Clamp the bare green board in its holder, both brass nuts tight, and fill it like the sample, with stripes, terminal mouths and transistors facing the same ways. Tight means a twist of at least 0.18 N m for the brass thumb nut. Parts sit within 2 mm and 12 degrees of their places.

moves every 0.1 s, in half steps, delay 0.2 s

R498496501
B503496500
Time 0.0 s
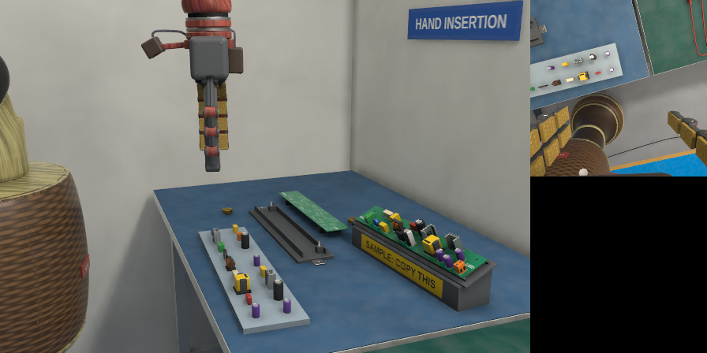C514 R483547450501600500508500400132e403418486

B511486500
B519475500
B523470500
B520473500
B512483499
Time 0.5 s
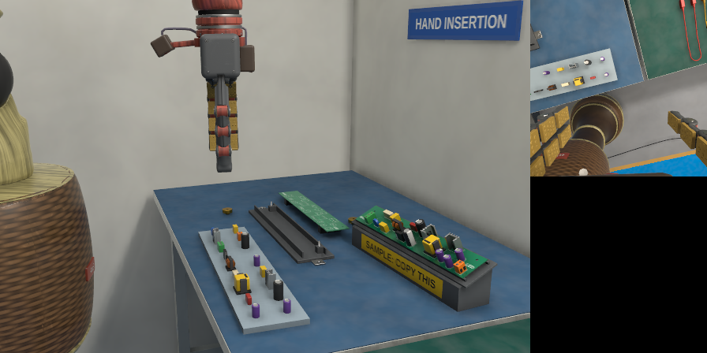C514 R489546444501600499508499400132e408419480

hold
hold
hold
hold
hold
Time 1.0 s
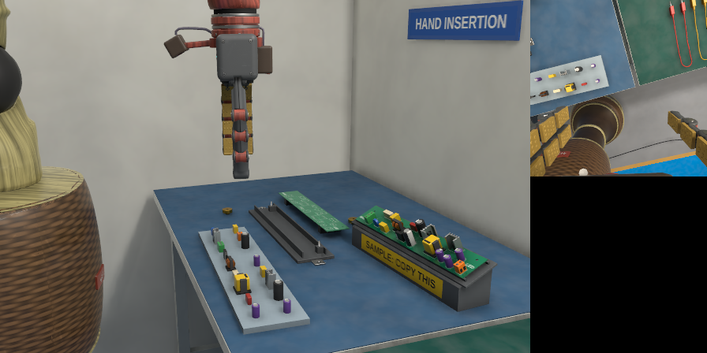C514 R492546439501600500507499400132e413418474

hold
hold
hold
R495496504
R499496503500500500460
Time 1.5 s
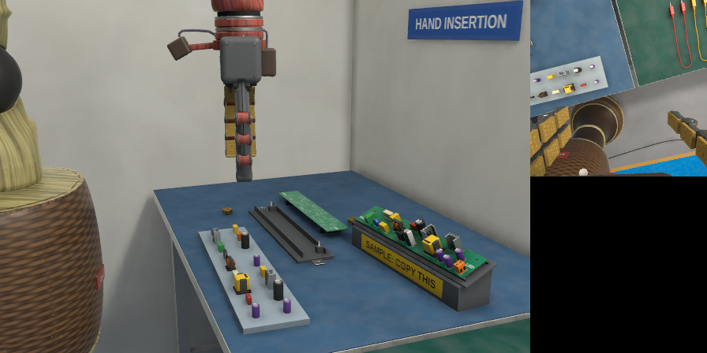C514 R494547437501600500507500400132e414419473

R502502514500502500460
R507510536500508500460
R513518567500514500500
R520524592500518500500
R522530608500522500460
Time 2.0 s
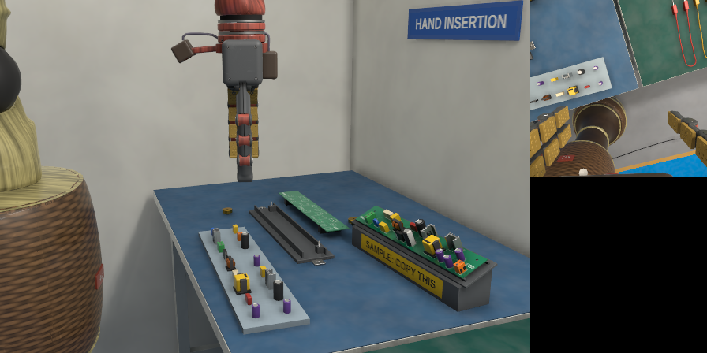C514 R495549443500600500503500400131e415419474

R527532617501526497500
R526534620501528497500
R526534620502530499500
R527536619502530499500
R529536618502532499500
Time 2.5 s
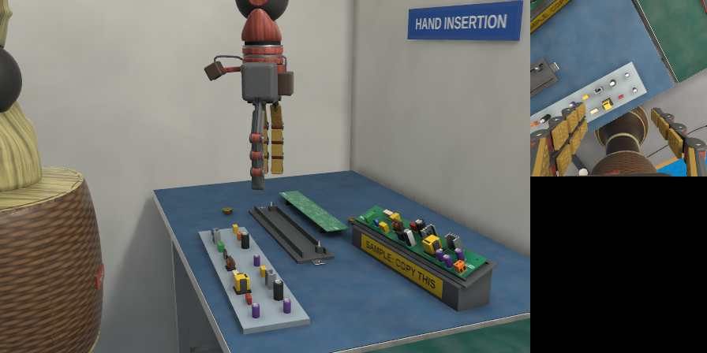C514 R502558473500600499480499402090e421421483

R527536619502532499500
R527534619504532498500
R526534620504534498500
R527534619504534498500
R529536618501534497500
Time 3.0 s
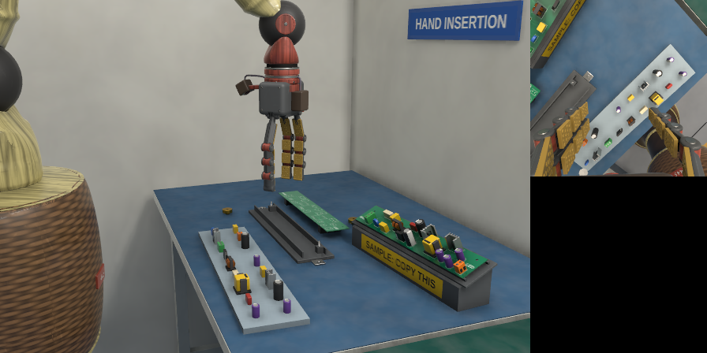C514 R510568506500600499451499413088e432427495

R529536618501534497500
R529534618504532498500
R528534617504532498500
R528536617504532498500
R527536617504532498500
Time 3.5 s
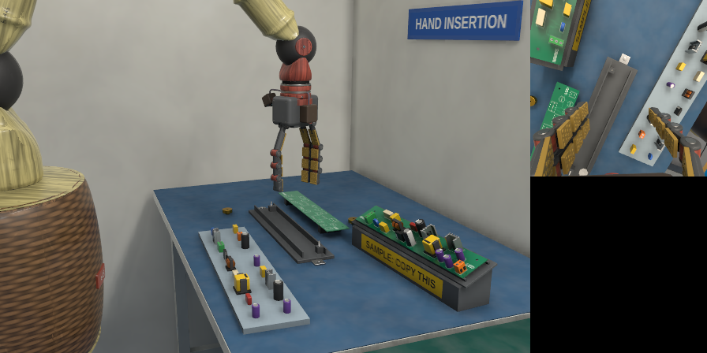C514 R518579539499600499426499432089e444437511

R529534618503530497500
R529534618501528497500
R526532611502526499500
R525530600504524498500
R522526582503518497500
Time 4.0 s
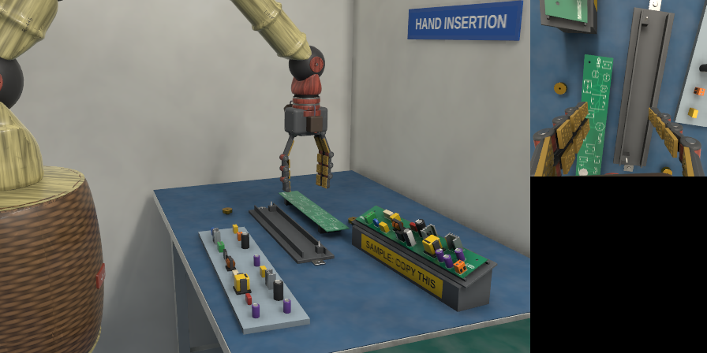C514 R525589571499600498410499456088e453452530

R517524567503514497500
R512522545504510498500
R506522524502504499500
R503514507
R500504500
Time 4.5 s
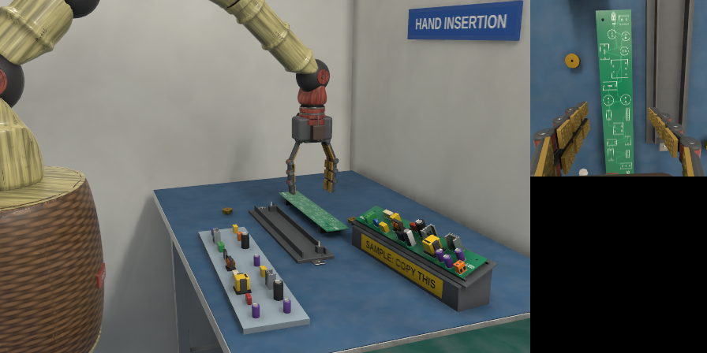C514 R530597590499600499405499469089e458466542

hold
hold
hold
hold
hold
R498494496
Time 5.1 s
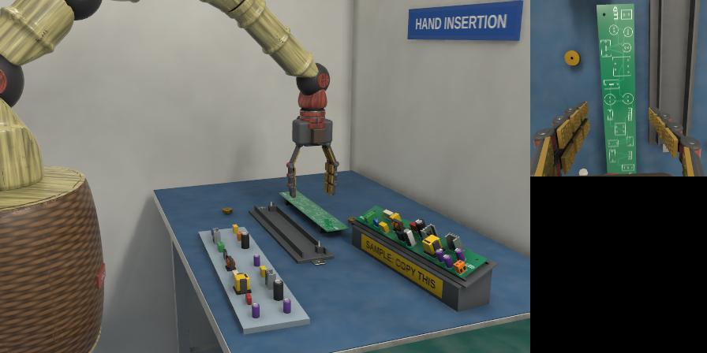C514 R530599591500600499405500469088e458469543

hold
hold
R497494497
hold
R497498499500500500486
R497508499
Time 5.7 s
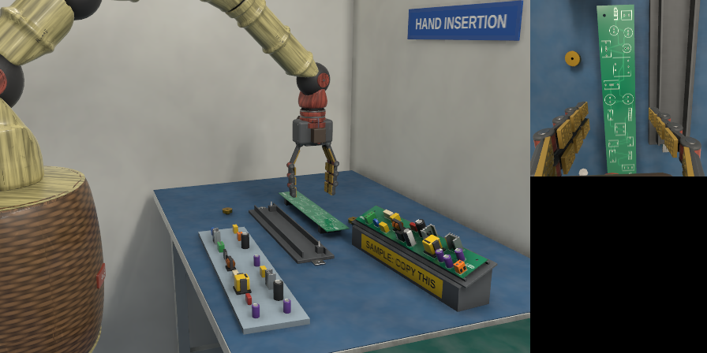C514 R530599591500600500405500469088e458468543

R496516502502500499500
R495524502
R494528501
R496526500
R497522499
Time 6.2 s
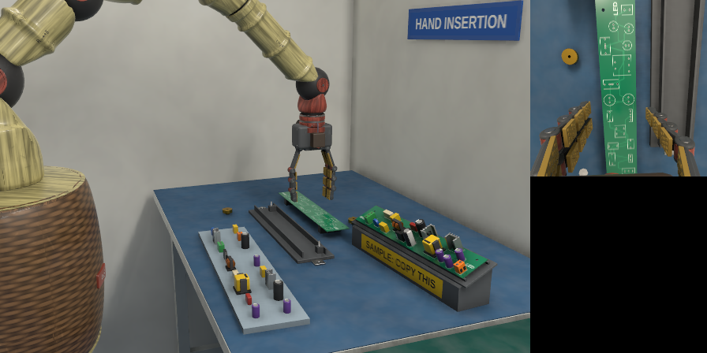C514 R530602591500600500405500469077e459470544

R498516496
R498510496
hold
R497500497
R497498499500500500475
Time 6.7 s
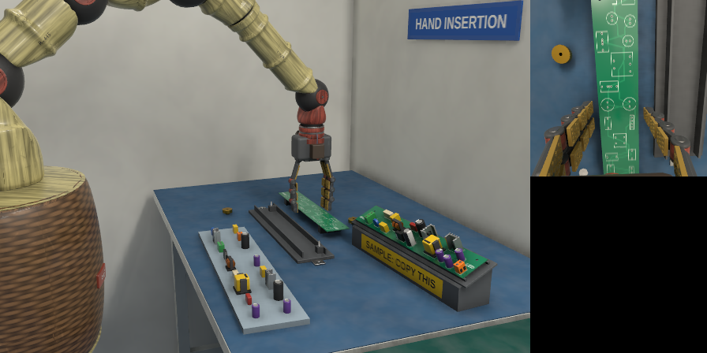C514 R530609592500600500405500469075e460474545

hold
hold
hold
hold
hold
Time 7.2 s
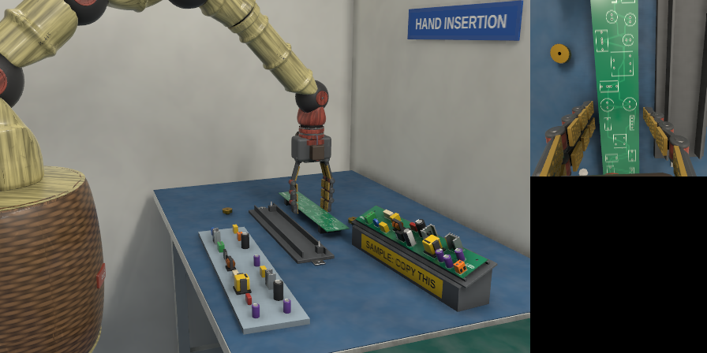C514 R530609592500600500405500469071e461475545

hold
hold
R498494496
R498486496500500500490
R497476497
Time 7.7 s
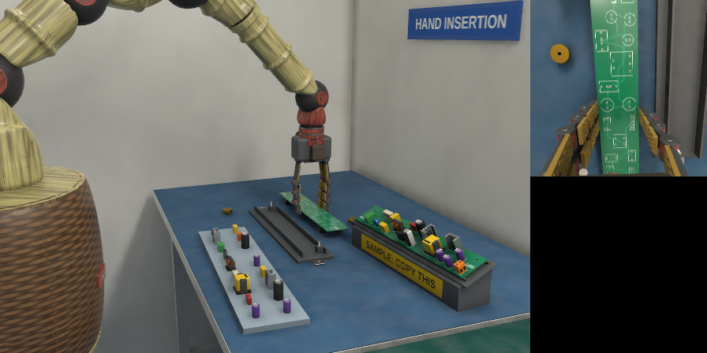C514 R530609592500600500405500469057e461475545

R495462498
R489452496
R475460494
R463480490
R467500491
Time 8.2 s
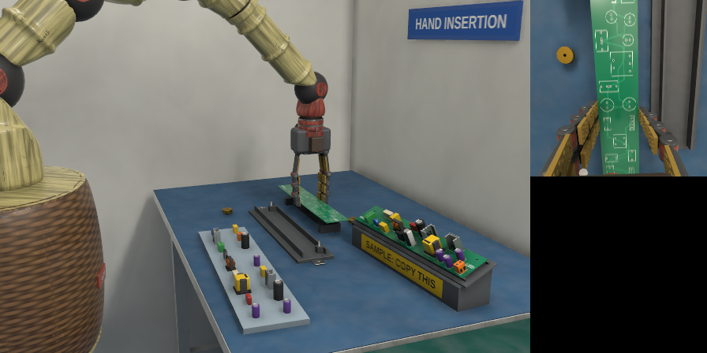C514 R529603591500600500405500469057e459470544

R480506496
R492504497
R497500497
hold
hold
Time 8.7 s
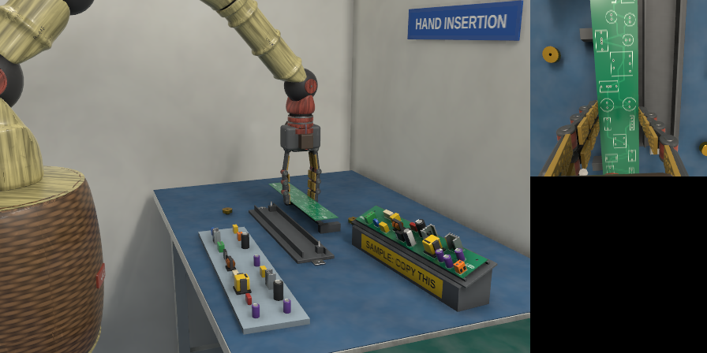C514 R523602590500600500405500469057e456466543

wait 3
R497496499
hold
R497494497
hold
hold
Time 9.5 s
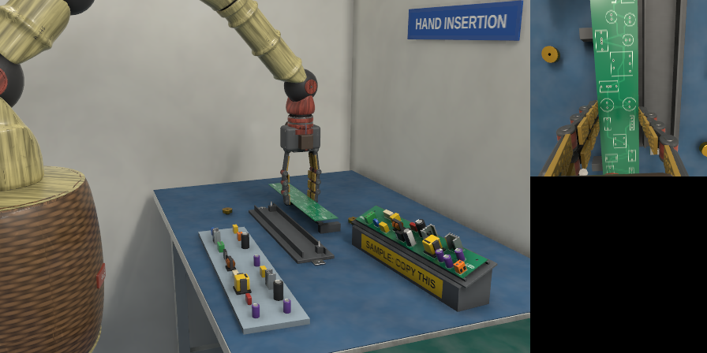C514 R523602590500600500405500469057e456466543

R490496478
R482498455
R477498434
R474496422
R472498423
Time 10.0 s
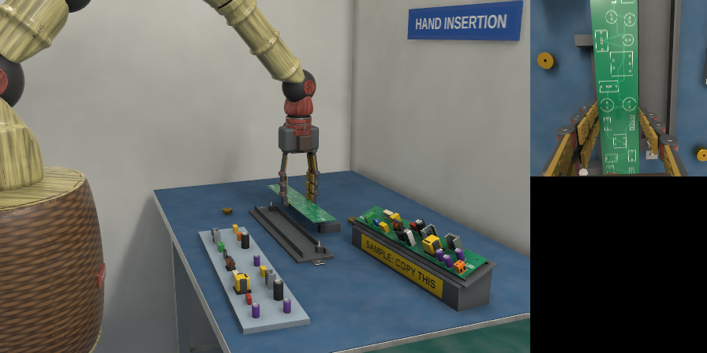C514 R521602586500600500405500468057e455463541

R475500430498500501500
R479504444
R482504455
R488504468498500501500
R490504478
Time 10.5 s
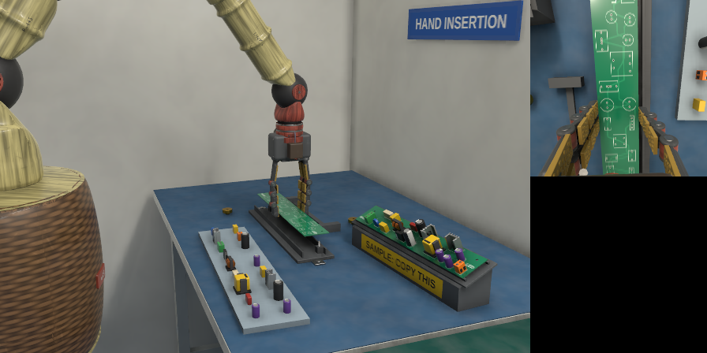C514 R515603567500600500405500469057e453456532

R495502489
R498498495
hold
hold
R499498498
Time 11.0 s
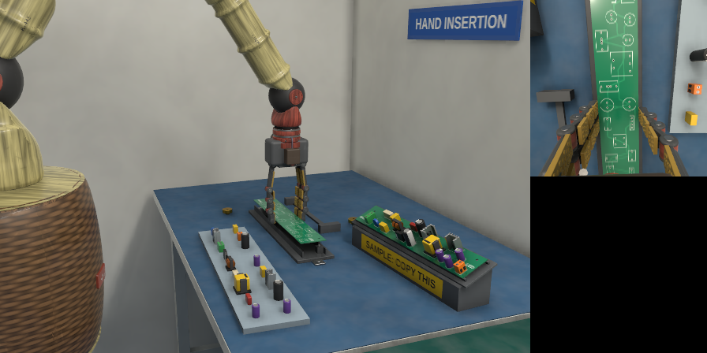C514 R513605562499600499405499469057e453456530

R499502498
R500502496
R500500496
R498500501
R495498504
R499498503
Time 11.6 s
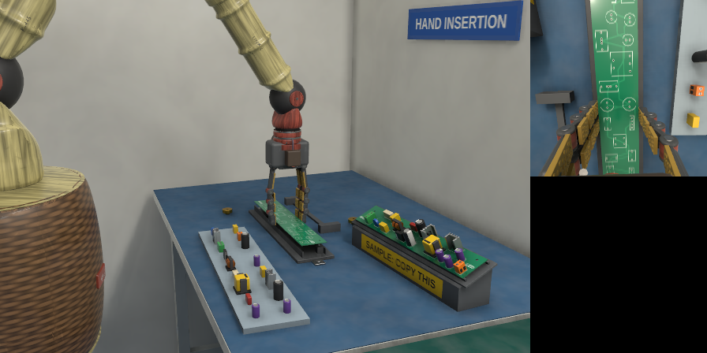C514 R513606562499600499405499469057e454456530

R503498501
R497498497
R492498497
R495498498
R502500499
